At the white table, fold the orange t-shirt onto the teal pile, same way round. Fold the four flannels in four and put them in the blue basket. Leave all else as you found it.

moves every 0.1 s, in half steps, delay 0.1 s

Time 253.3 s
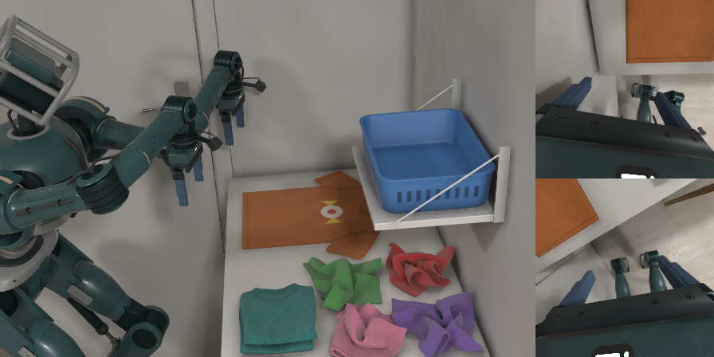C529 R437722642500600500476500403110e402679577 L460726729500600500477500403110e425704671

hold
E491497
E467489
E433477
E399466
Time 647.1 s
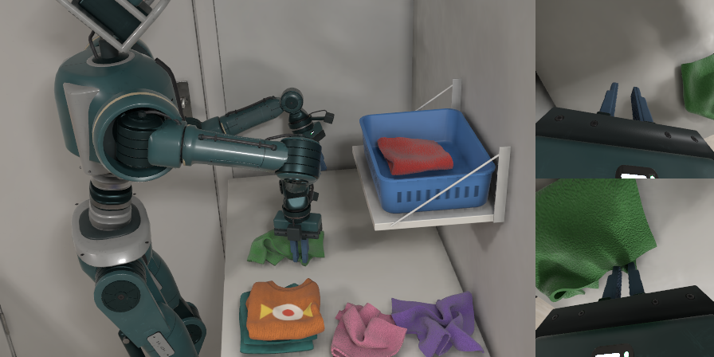C529 R500773635501600500595499470013e502671576 L519749706531593480445500416024e429718714

hold
R500506498498500500497
hold
R500506498498500500497
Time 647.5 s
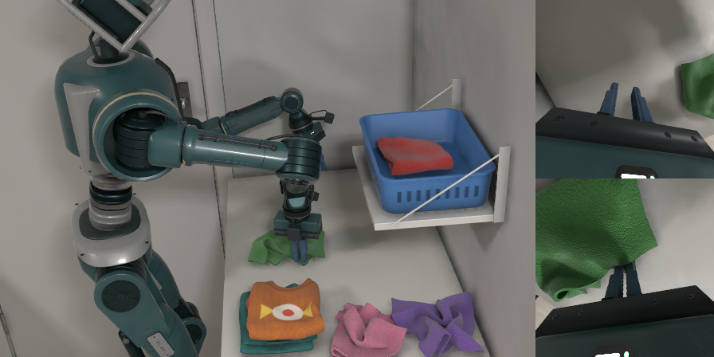C529 R499773635501600500595499470007e502671576 L519749706531593480445500416024e429718714

hold
hold
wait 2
R500490498502502500500
R502472498504504498500
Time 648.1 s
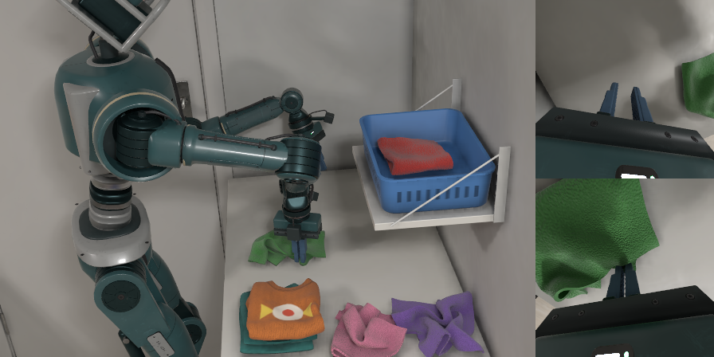C529 R499773635501600500595499470004e502671576 L519749706531593480445500416024e429718714

R504448500506506499500
R504430502508508499500
R504422502508508499500e505450468
R506422503508508497500e503450470
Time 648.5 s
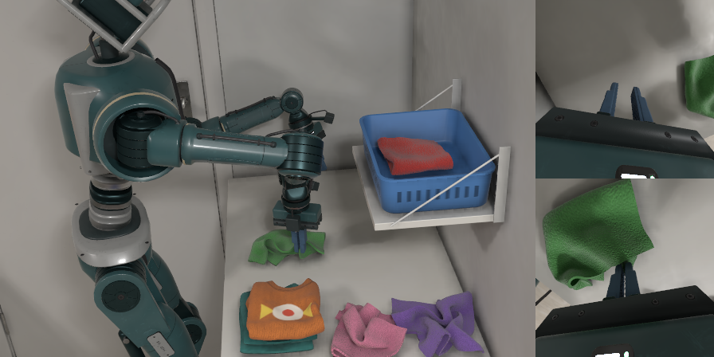C529 R500761635502600505594500466004e503663569 L519749706531593480445500416024e429718714

R508424505510508497500e500452472
R509424507510510497500e498456472
R511424511508512497500
R513424517508512495500
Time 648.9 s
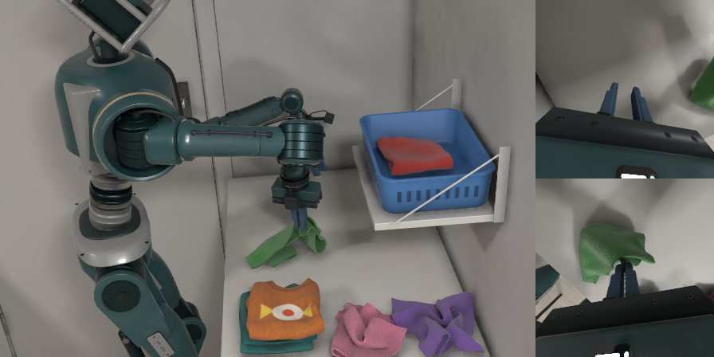C529 R502745636505599511592500460004e503653564 L519749706531593480445500416024e429717714

R514426523508512495500
R518430528508512497500
R519432534508512497500
R521432536508512495500
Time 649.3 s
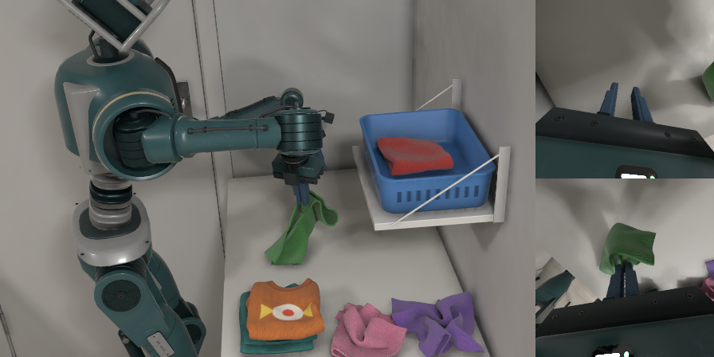C529 R505730641510598517588500452004e502647562 L519749706531593480445500416024e429717714

R523434540508512495500e499466514
R525436540508512495500e498468518
R526436542510512495500e498472518
R526440542510512495500e498474520
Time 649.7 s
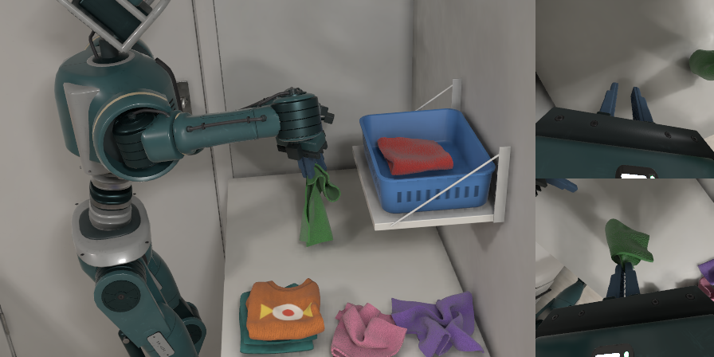C529 R510716649515596522583500444004e502641566 L519749706531593480445500416024e429718714

R530442545511510493500
R534444547509510493500
R534448549509508493500
R538450551509508493500
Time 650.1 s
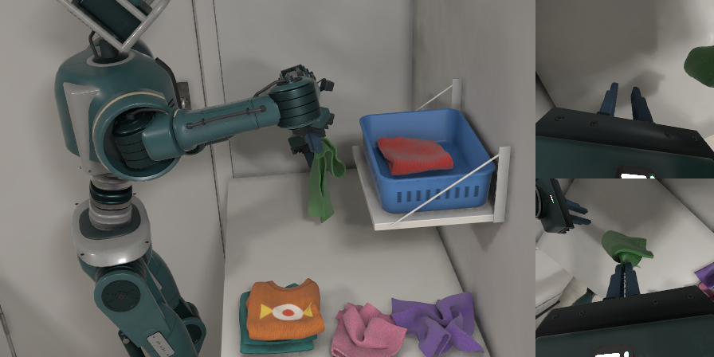C529 R516704659521594527579500438004e501636572 L519749706531593480445500416024e429718714

R539452554511508491500
R541456554509508493500
R541458556509508493500
R541464554509508493500
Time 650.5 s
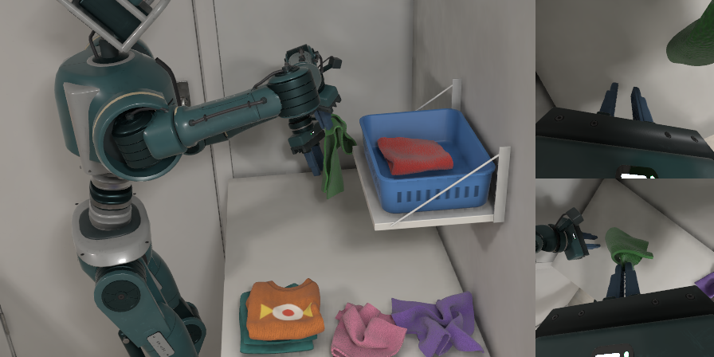C529 R524695670527591531575500434004e501635580 L519749706531593480445500416024e429718714

R536472545509506493500
R527480532506504495500e495492530
R515490517
hold
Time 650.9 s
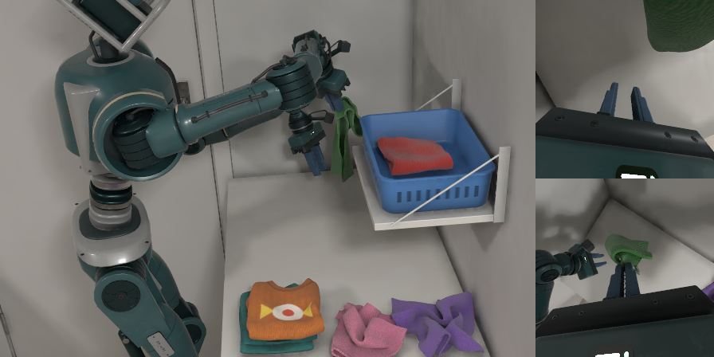C529 R531689679532588534573500431004e500634586 L519749706531593480445500416024e429718714

hold
hold
hold
hold
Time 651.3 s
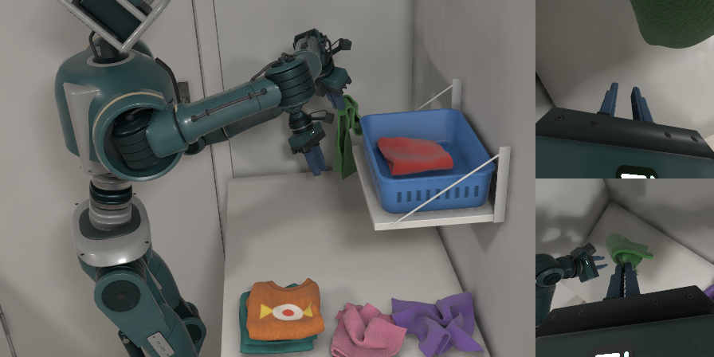C529 R531689679532588535573500431004e500634586 L519749706531593480445500416024e429718714

hold
hold
hold
hold
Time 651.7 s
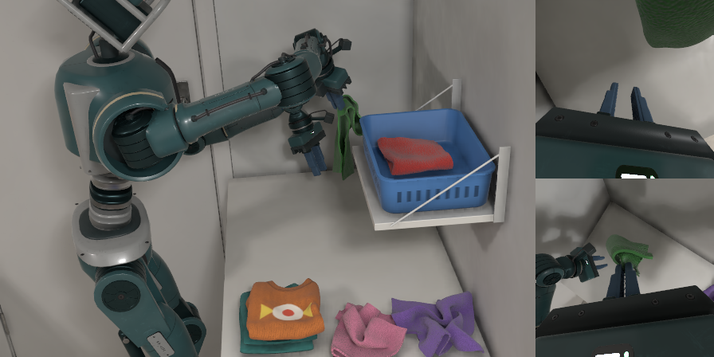C529 R531689679532588535573500431004e500634586 L519749706531593480445500416024e429718714

hold
hold
hold
hold
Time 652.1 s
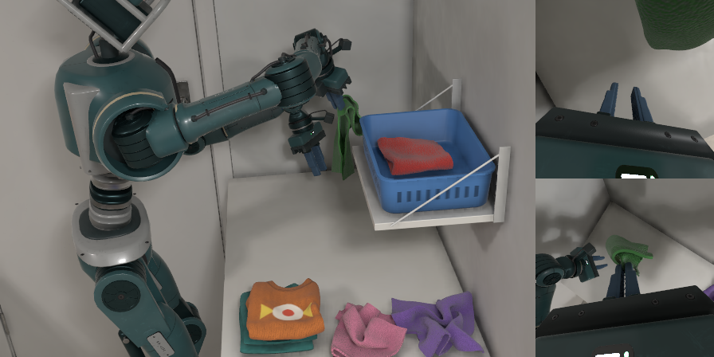C529 R531689679532588535573500431004e500634586 L519749706531593480445500416024e429718714

hold
hold
hold
hold
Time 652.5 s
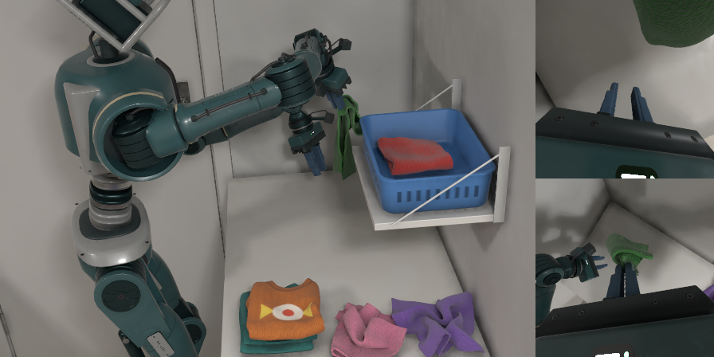C529 R531689679532588535573500431004e500634586 L519749706531593480445500416024e429718714

hold
hold
hold
hold
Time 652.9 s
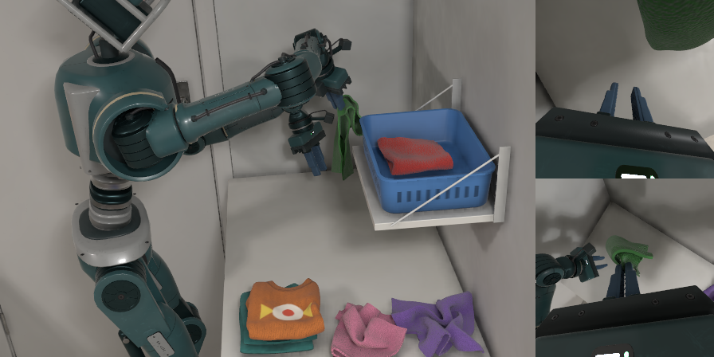C529 R531689679532588535573500431004e500634586 L519749706531593480445500416024e429718714

hold
hold
hold
hold
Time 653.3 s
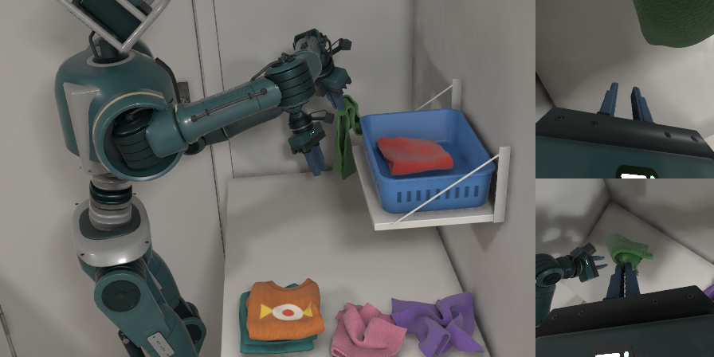C529 R531689679532588535573500431004e500634586 L519749706531593480445500416024e429718714

hold
hold
hold
hold
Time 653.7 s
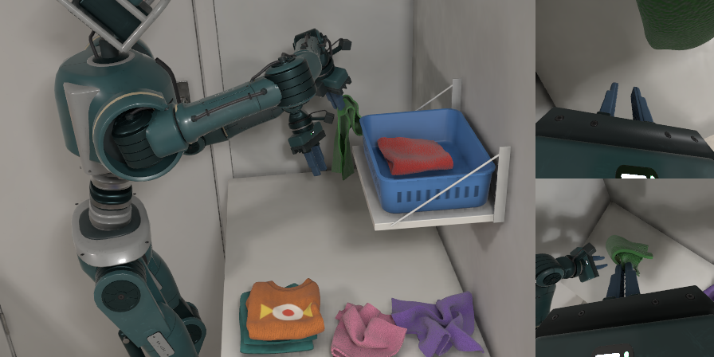C529 R531689679532588535573500431004e500634586 L519749706531593480445500416024e429718714

hold
hold
hold
hold
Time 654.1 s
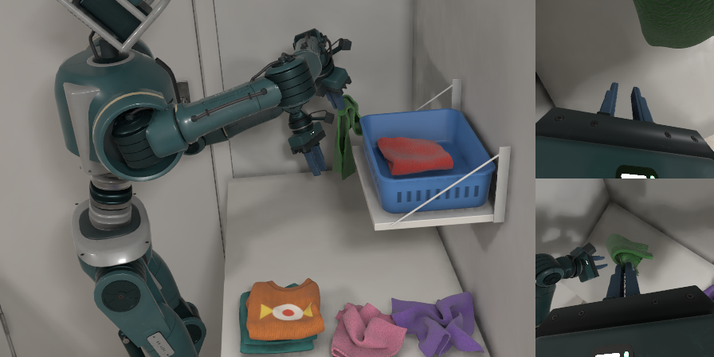C529 R531689679532588535573500431004e500634586 L519749706531593480445500416024e429718714

hold
hold
hold
hold
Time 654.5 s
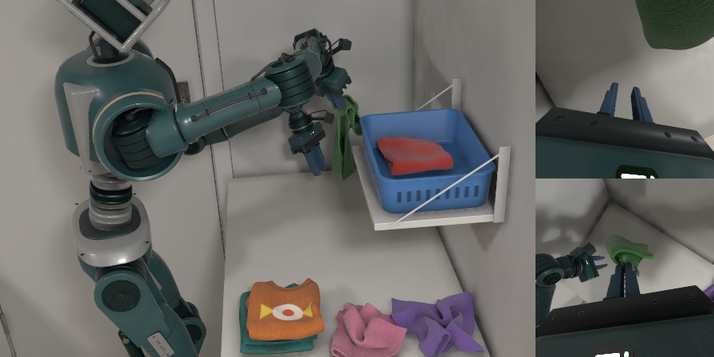C529 R531689679532588535573500431004e500634586 L519749706531593480445500416024e429718714

hold
hold
hold
hold
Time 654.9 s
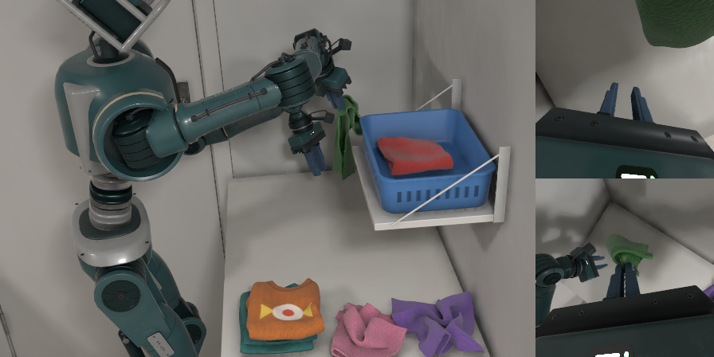C529 R531689679532588535573500431004e500634586 L519749706531593480445500416024e429718714

R493502491498494500500 L500500500498500500520
R486506481498486500500 L500500500498502498500
R479512466496476502500 L500500498498504498500
R474516458496468502500 L500498498498506498500
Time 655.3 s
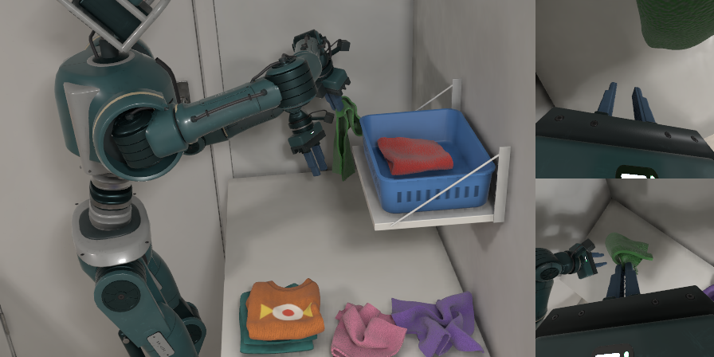C529 R529690676530589536577500436004e501634581 L519749706532592479444500417037e429718714

R470518453494464501500 L500498498498506498500
R470520455494464501500 L498498498496506496500
R470520457494464501500 L496498496496508496500
R470520457494464501500 L496496496498508496500
